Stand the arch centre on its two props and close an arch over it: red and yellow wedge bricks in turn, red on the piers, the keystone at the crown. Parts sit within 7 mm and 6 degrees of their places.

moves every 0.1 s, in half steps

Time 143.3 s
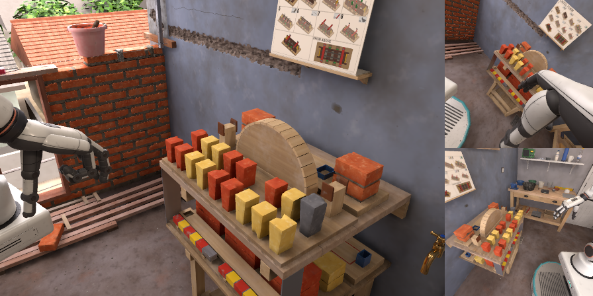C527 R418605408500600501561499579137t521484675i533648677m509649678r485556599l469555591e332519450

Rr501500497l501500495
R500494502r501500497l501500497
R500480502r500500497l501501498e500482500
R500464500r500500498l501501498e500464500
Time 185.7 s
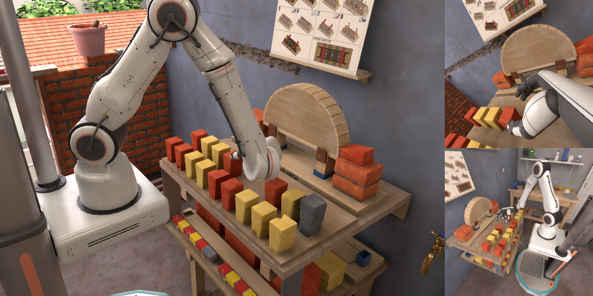C527 R519639514451549572582499557068t521522676i533611678m509612678r486557594l469556584e477522447

R493508505
R498504502
hold
hold
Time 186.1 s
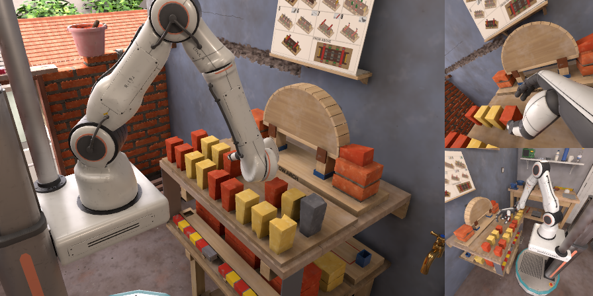C527 R518641515450549572582499557068t521522676i533611678m509612678r486557594l469556584e478522448

R492518511
R483534523
R477546532
R475550534500500498500t500503500i500496499m500497499
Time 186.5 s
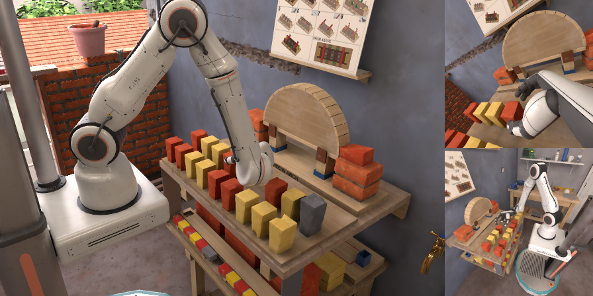C527 R514648520450549571582499558068t521522676i533610678m509611678r486557594l469556584e481525450

R477546532t500508500i500491499m500491499
R483534523t500512500i500488500m500488500
R492520511t500511500i500491500m500489500
Rt501505499i500499499m500500499r500500499l501500499
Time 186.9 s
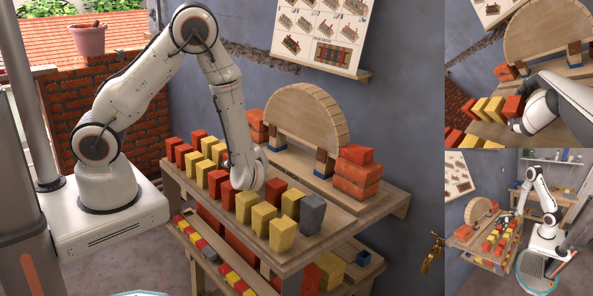C527 R512654525451549572582499557052t521529677i534602678m509602678r486557594l469556584e486530454

Rt501520496i499493498m499494497r500500496l501500497
Rt502534490i498485496m499488494l501501496
Rt502535490i498483496m499485495r500500496
Rt502538489i498479496m500482495r500500496l501501496
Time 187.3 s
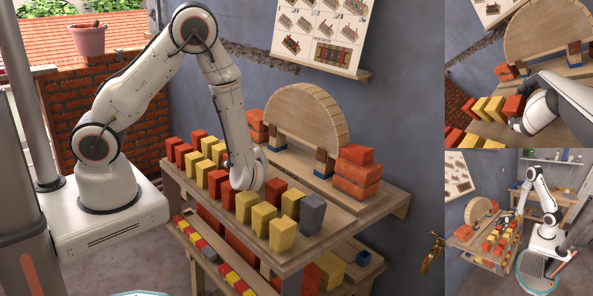C527 R511654525451549572582499557050t522532676i534603677m509603677r486557589l470557580e486530454

R502498500t502537489r500500496
R502482500496498499500r500501496l500501497
R504460503492496498500r500501496l500501497
R508444510486494497500
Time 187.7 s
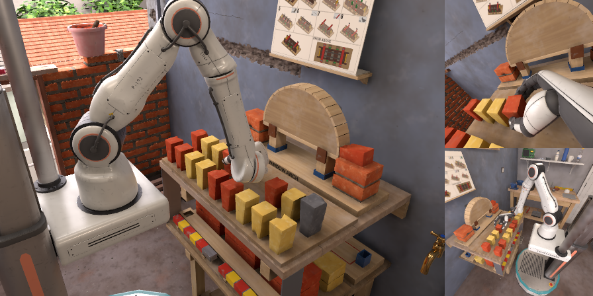C527 R511649526450553568581501559050t519532676i534602678m509603677r486557584l470558576e482526454

R513438519478490496500t506536489i498481495r499501496l500501497
R515440527475486493500
R516444534473486491500t506535490r499501497l500501497
R513452539474486489500t505534491i497482496m499483495r500502498
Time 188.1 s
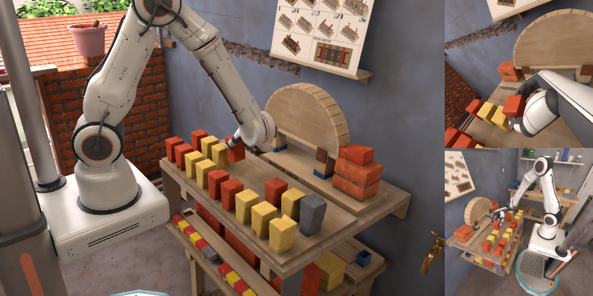C527 R514638532447567552575509566050t520531676i534602678m509603677r486558580l469559573e466516457

R512454543474486487500
R513454549476488485500r500502499
R510456553478490485500t505533491m499484495r499502499
R509458559479490484500
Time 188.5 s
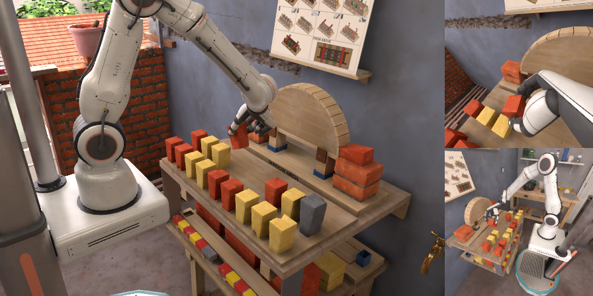C527 R516630542450580533570514570050t521531676i533602678m509602677r486561579l469559572e456512461

R508460561479490484500
R508462563481492482500
R507466565483492482500
R507468567483494482500
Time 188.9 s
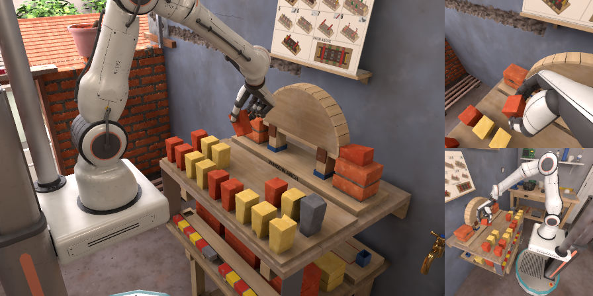C527 R518623555459590517567517573050t521531676i533602678m508602677r485561579l469560572e452511465

R507472569483494482500
R506476571485494483500
R508480571485496483500
R508482573485498483500
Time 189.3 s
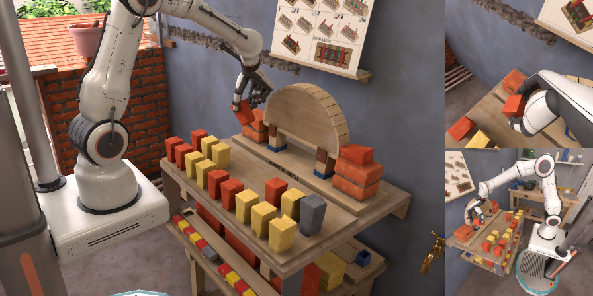C527 R520619570470595503566518573050t521531676i533602678m508602677r485561579l469560572e452513472

R507486575487498483500
R510490573487500481500
R510494571487500481500
R511498569489502482500
